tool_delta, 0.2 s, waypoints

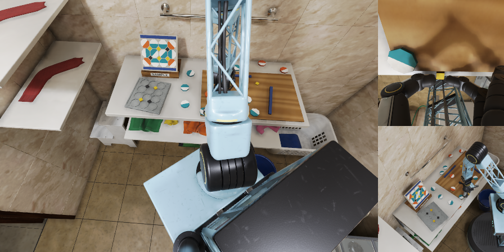R 160 838 512, 4 99 -15, 100 -5 -7, 20, tips 0 -23 158, 30 122 159, 0 20 160, -30 125 157. Camera 853, 0 88 48, 100 0 0

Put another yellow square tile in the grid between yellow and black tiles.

R501499506500500500492t500505500i500502498m500495500r500500500
